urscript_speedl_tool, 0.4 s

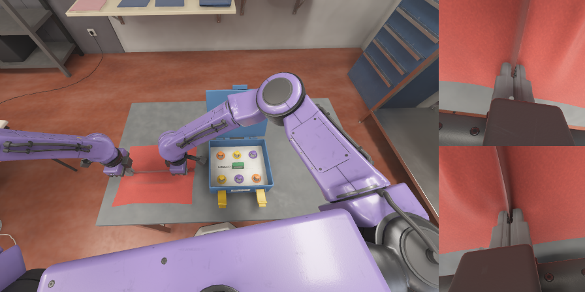R -147 663 266, -1 100 0, -2 0 100, 5. L -369 663 261, 0 100 0, 2 0 -100, 4. Base. Head -10 60. Camera 676, 0 86 50, 100 0 0

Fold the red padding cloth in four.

speedl(in_tool([0.002, -0.005, -0.020, 0.00, 0.00, 0.00]), a=5) # right
rq_move(236) # right
speedl(in_tool([0.000, 0.005, -0.020, 0.00, 0.00, 0.00]), a=5) # left
rq_move(237) # left
set_base([0.000, 0.000, 0.000])
set_head([0.00, 0.00])
